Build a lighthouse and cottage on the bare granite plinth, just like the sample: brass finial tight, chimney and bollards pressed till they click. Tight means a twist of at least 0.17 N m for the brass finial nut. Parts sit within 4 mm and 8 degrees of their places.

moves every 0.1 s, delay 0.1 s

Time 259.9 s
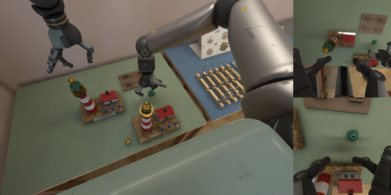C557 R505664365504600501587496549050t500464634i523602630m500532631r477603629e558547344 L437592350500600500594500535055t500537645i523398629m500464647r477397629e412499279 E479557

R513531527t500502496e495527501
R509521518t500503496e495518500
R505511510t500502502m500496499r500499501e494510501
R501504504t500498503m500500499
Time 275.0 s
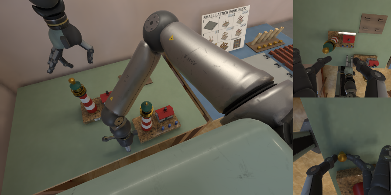C557 R476677296499600503475497597020t500480645i523600632m500518647r477598633e511552333 L437592350500600500594500535055t500537645i523398629m500464647r477397629e412499279 E479557

Rt500512495i500496503m500480491r500498501
R501495499i500494505r500496503
R501488499t500513495i500495504m500480492r500495503
R501477500t500513495i500497502r500497502
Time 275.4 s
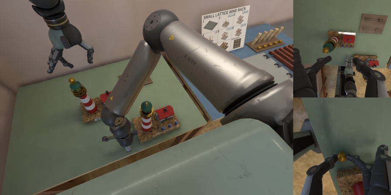C557 R476675296499600503475497597018t500481645i523592638m500517646r477591639e511550333 L437592350500600500594500535055t500537645i523398629m500464647r477397629e412499279 E479557

R502466500i500497502r500499501
R503453502500501500500
R506443503i500497502r500502499
R509437505
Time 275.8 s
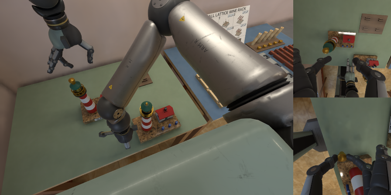C557 R477656297499600503476497597018t500481645i523589640m500517646r477589640e516535334 L437592350500600500594500535055t500537645i523398629m500464647r477397629e412499279 E479557

R512437506
R515437508e538449497
R518438510e544451494
R521440513e552456492
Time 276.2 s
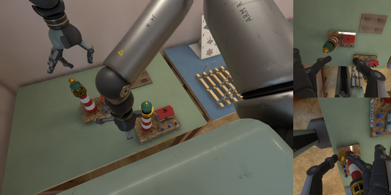C557 R483629300499600503476497597018t500481645i523587641m500517646r477589640e532513333 L437592350500600500594500535055t500537645i523398629m500464647r477397629e412499279 E479557

R524443516500498500500e557463490
R527449520500497500500e559471488
R528457522499496499500
R525472520
